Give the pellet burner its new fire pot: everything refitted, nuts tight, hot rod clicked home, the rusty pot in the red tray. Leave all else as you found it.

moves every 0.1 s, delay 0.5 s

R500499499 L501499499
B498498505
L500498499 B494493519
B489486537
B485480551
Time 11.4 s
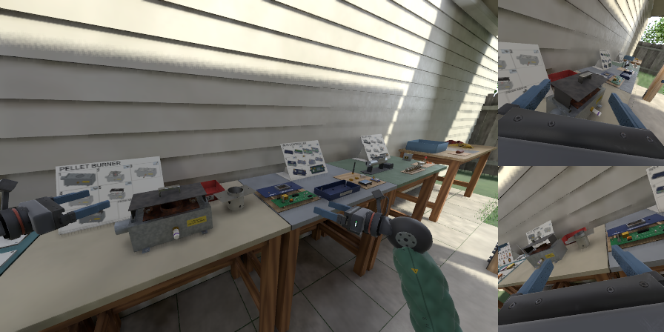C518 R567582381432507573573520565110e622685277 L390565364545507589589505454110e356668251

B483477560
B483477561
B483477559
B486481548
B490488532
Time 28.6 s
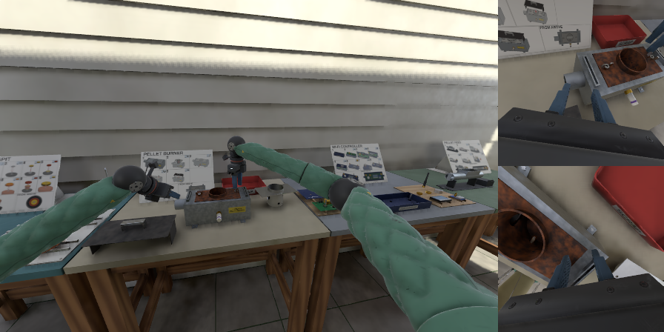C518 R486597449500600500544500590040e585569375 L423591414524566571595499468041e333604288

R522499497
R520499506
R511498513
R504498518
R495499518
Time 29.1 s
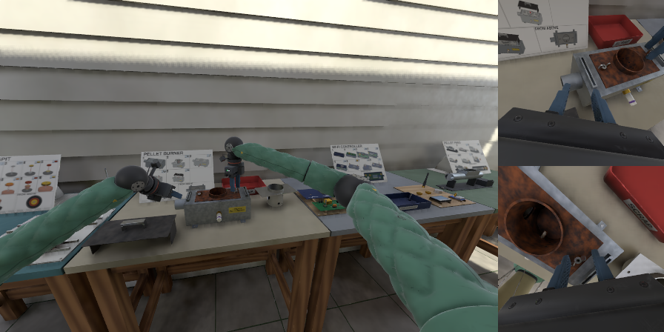C518 R488597441500600501544499590040e595566374 L424591415525565572594500467041e333604289

R486499514
R480499508 L501498499
R478498500
R484498491
R491498483
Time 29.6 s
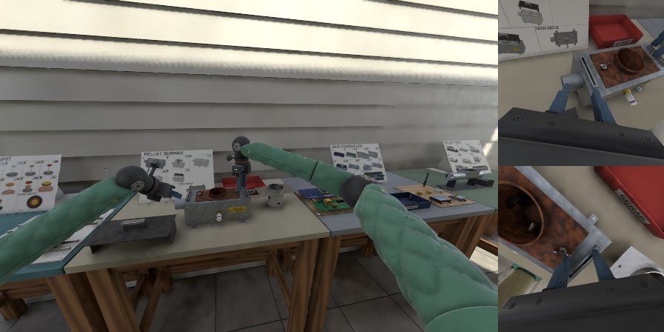C518 R494596447500600500544500590041e594565374 L423591415525565572595500467041e332604289

R500498480
R509498480
R517498485
R522498491
R523499499
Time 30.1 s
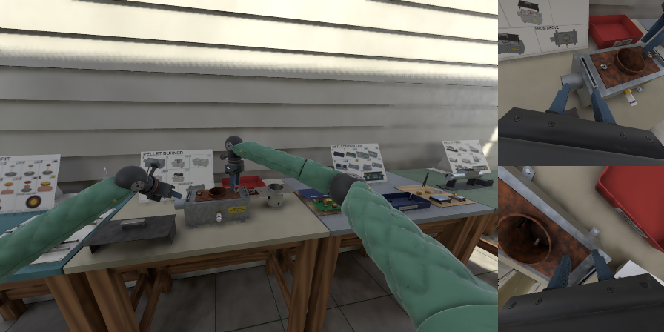C518 R485596448501600500544500590040e587564375 L423591415525565572595500467041e333604289

R519499508
R510499514
R501498519
R492498518
R483499513
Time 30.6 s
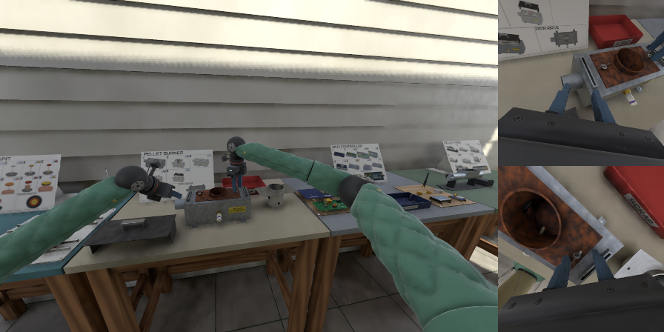C518 R491596441500600501544499590041e597566373 L423591415525565572594500467041e333604289

R480499505
R479498497
R485497489
R493498483
R503498480
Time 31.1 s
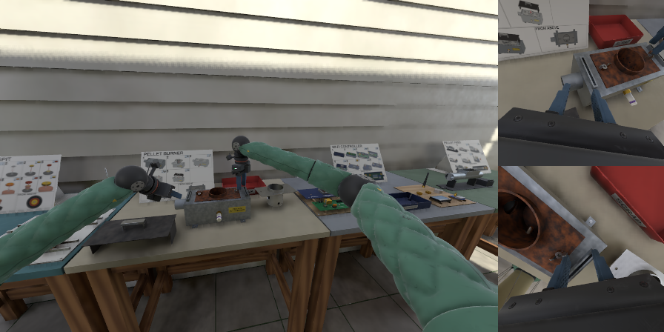C518 R492596449500600500544500590041e590565375 L423591415525565572595500467041e332604289

R512498481
R519498487
R522499493
R522499502
R517499510
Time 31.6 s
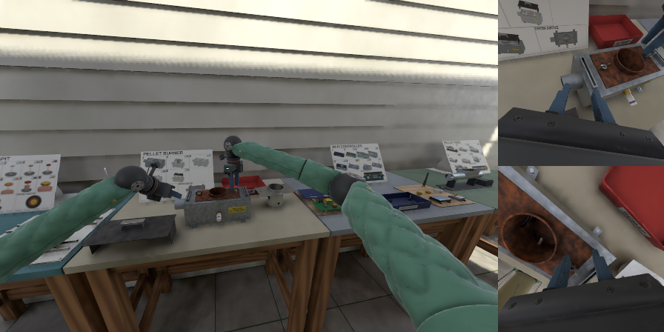C518 R484596445501600500544499590040e589565375 L423591415525565572595500467041e333604289

R508498516
R499498519
R490498517
R482499511
R479498504
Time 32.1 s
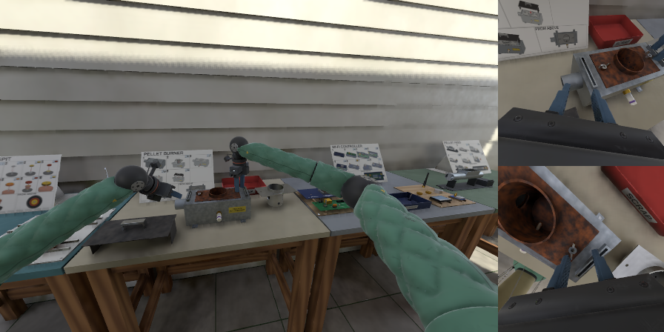C518 R493596442500600500544500590041e597566373 L423591415525565572594500467041e332604289

R480498495
R487498487
R495498481
R506498481
R516498486
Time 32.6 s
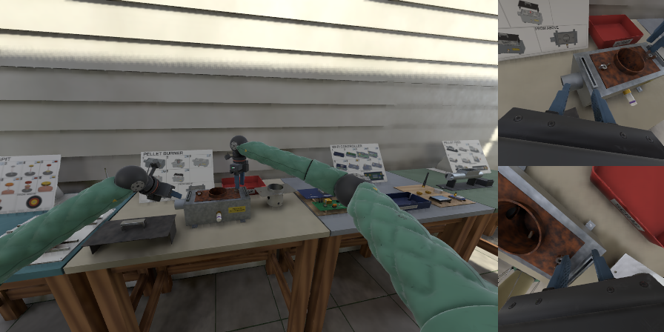C518 R489596450500600500544500590040e587564375 L423591415525565572595500467041e332604289

R514501489
R502506489
R495507491
hold
hold
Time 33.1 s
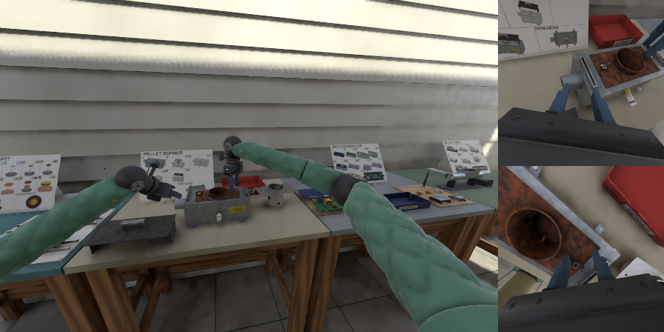C518 R486596443500600501544499590040e591565374 L423591415525565572594500467041e333604289

hold
hold
hold
R501499499500500500460
hold
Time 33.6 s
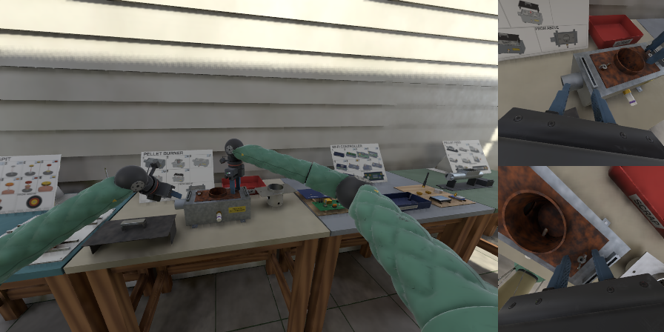C518 R486598440500600500544500590040e593567374 L423591415525565572595500467041e333604289

hold
hold
R501498498500495500500e494497501
R501498498500475500500e497486500
R501498498500455500500
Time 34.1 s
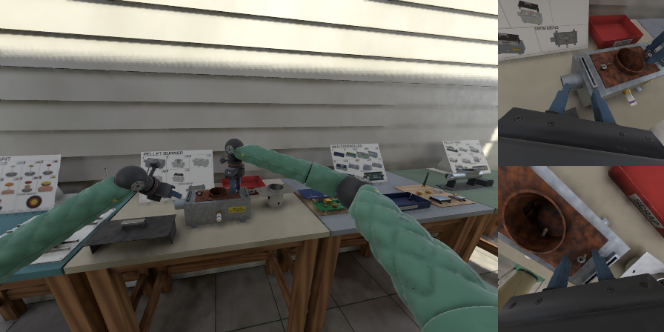C518 R486598440500600500544500590022e592567374 L423591415525565572595500467041e333604289

R501498499500446500500
R501498499500445500500
R501498499500444500500
R501498499500445500500
R501498500500445500500
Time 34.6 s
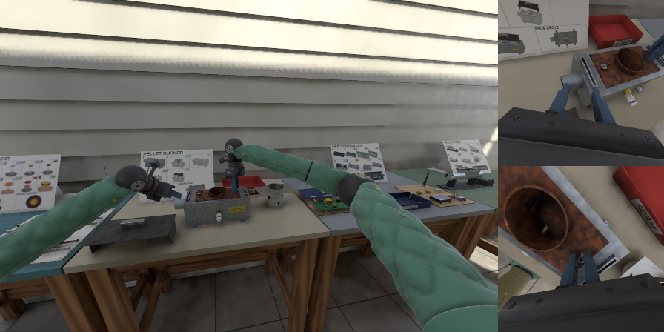C518 R486598440500600500520500598013e593562374 L423591415525565572595500467041e332604289

R501499500500450500500
R501498500500471500500
R501496500
R500495500
hold
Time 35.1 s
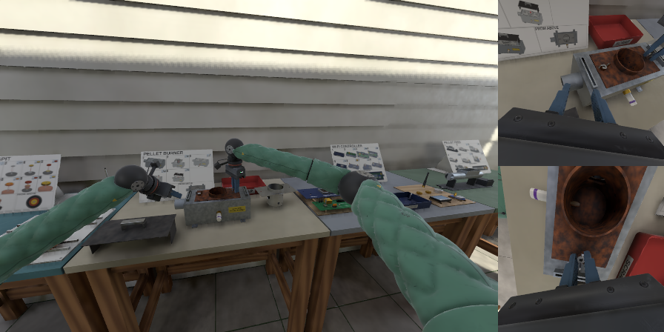C518 R486598440500600500425500567013e593562374 L423591415525565572595500467041e332604289

R501497499
hold
hold
hold
R502493499
